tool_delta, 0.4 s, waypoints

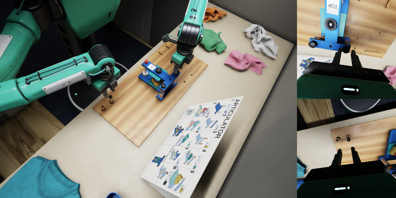R -122 674 410, 0 100 -1, 64 1 77, 31. L 190 664 548, 1 100 0, 62 -1 78, 31. Base. Camera 1612, 6 87 49, 100 -7 0

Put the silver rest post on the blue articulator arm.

R515511542500500500500 L525571488 B500500500
